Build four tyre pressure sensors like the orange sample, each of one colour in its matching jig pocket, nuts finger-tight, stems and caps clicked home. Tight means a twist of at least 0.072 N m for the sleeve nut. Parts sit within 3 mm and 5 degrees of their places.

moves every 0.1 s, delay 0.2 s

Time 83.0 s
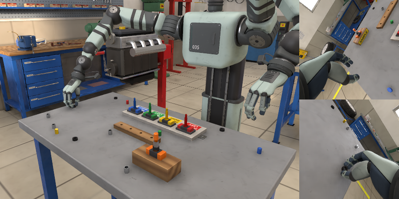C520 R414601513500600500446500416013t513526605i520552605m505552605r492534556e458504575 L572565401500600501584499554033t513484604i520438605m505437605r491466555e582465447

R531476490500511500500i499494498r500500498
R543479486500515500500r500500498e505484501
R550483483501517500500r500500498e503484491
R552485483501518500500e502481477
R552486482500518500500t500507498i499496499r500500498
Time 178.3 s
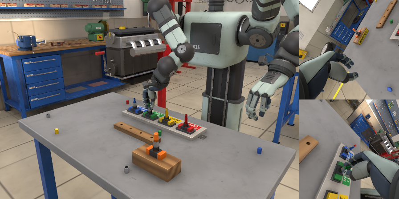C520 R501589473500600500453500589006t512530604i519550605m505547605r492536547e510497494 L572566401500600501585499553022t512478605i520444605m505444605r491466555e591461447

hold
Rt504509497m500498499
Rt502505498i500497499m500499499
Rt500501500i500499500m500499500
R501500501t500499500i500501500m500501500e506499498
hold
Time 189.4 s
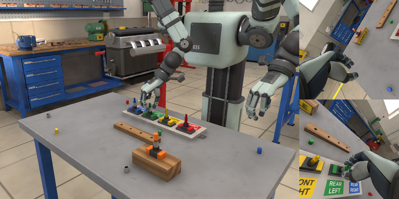C520 R502589474501600501409501459018t512524604i520555606m506555605r492534555e505482502 L572566401500600501585499553022t512478605i520444605m505444605r491466555e591461447

R499500502500460499500e474485531
R500499501500461499500e477487530
R500498501499461500500e477493527
R499499500499460500500e480499522
R498499500499456499500
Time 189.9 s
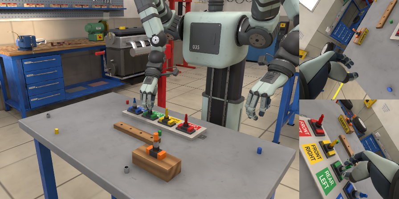C520 R502589474501600501471501404018t512524604i520555606m506555605r492534555e488475519 L572566401500600501584499553022t512478605i520444605m505444605r491466555e591461447

R499499500499452499500
R499499501500449499500
R498500501500447500500
R499500501500446500500
R500499500500446500500
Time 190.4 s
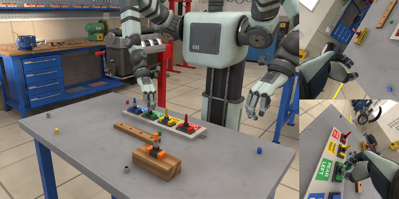C520 R502588474501600500542500409018t512524604i520555606m506555605r492534555e479478526 L572566401500600501585499553022t512478605i520444605m505444605r491466555e591461447

R500499500500446500500
R500500501500446500500
R500500501500450500500
R500499501500457500500
R500499502500472500500
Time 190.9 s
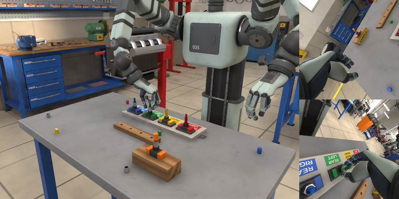C520 R501589474501600500599499483018t512524604i520555606m506555605r492534555e483484516 L572566401500600501584499553022t512478605i520444605m505444605r491466555e591461447

hold
R500500502
R500500502500500500500
Ri500498500m500499501
Rt501504501i500494500m500496501
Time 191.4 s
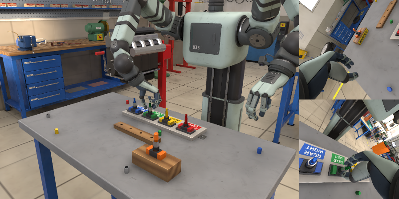C520 R501588474501600500597499525018t512524604i520555606m506555605r492534555e488487509 L573566401500600501585499553022t512478605i520444605m505444605r491466555e591461447

R500499501501499500500m500495500
Rm500494499
Rt500502499m500497499
Rt500506498i500496499m500496499r500500499
Rt501511496i499494498m499495498r500500497
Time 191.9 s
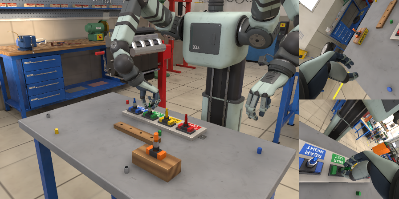C520 R501588474501600501596499526010t513527605i520550606m506551606r492534555e489488509 L572566401500600501585499553022t512478605i520444605m505444605r491466555e591461447

R500501502499506500500t501508497i499496498
R500502502499515500500t501508498
R500502502500532501500m500495498r500500498
R500501502500546501500t501506498r500500498
R500500502500554500500t501507498i499496499r500500498
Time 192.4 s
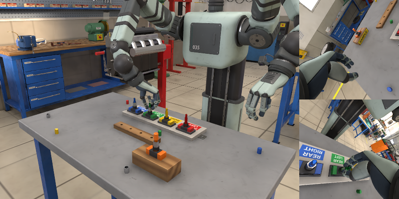C520 R501589474501600500599499512006t513530604i520548605m505550605r492534553e485486512 L573566401500600501585499553022t512478605i520444605m505444605r491466555e591461447

R500501502500557500500t501508498i499495499m500495498r500500498
R501501502500557500500t501509498m500494498r500500498
R501501502500556500500t501509497r500500498
R501501502500557500500r500501498
R501501502500556501500m500494497
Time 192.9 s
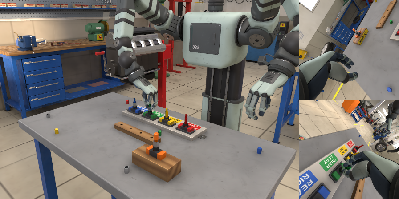C520 R501589474501600501565500424006t512530604i520548605m505550605r492534549e479479525 L572566401500600501585499553022t512478605i520444605m505444605r491466555e591461447

R501502502500550501500e517493485
R501502501500544501500e514499483
R501502501500540500500i499495498r500501499e514504480
R501502502500538500500e519508473
R501502502501537501500e522511469
